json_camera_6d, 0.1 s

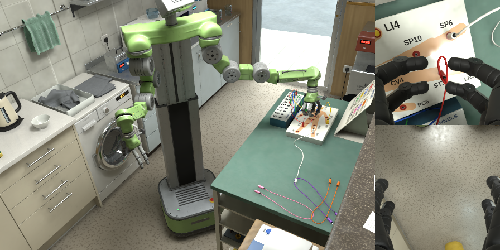R -265 168 1713, 12 80 60, 70 36 -61, 126, tips 18 -74 147, 18 74 147, -18 74 147, -18 -74 147. L 749 -56 2029, 9 94 32, -79 26 -55, 22, tips 18 19 131, 18 -19 130, -18 -19 131, -18 19 131. Base. Camera 2111, -9 -81 -57
{"right": {"position": [-0.265, 0.168, 1.713], "rotation": [0.700, -0.490, 0.519, 0.705, 0.357, -0.613], "gripper": 0.126, "thumb": [0.018, -0.074, 0.147], "index": [0.018, 0.074, 0.147], "middle": [-0.018, 0.074, 0.147], "ring": [-0.018, -0.074, 0.147]}, "left": {"position": [0.749, -0.056, 2.029], "rotation": [0.602, 0.210, -0.770, -0.793, 0.262, -0.549], "gripper": 0.022, "thumb": [0.018, 0.019, 0.131], "index": [0.018, -0.019, 0.130], "middle": [-0.018, -0.019, 0.131], "ring": [-0.018, 0.019, 0.131]}, "base": [0.000, 0.000, 0.000]}

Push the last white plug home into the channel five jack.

{"right": {"position": [-0.265, 0.168, 1.713], "rotation": [0.700, -0.490, 0.519, 0.705, 0.356, -0.614], "gripper": 0.126, "thumb": [0.018, -0.074, 0.147], "index": [0.018, 0.074, 0.147], "middle": [-0.018, 0.074, 0.147], "ring": [-0.018, -0.074, 0.147]}, "left": {"position": [0.745, -0.055, 2.017], "rotation": [0.468, 0.250, -0.848, -0.880, 0.214, -0.423], "gripper": 0.022, "thumb": [0.018, 0.019, 0.131], "index": [0.018, -0.020, 0.131], "middle": [-0.018, -0.019, 0.131], "ring": [-0.018, 0.019, 0.131]}, "base": [0.000, 0.000, 0.000]}
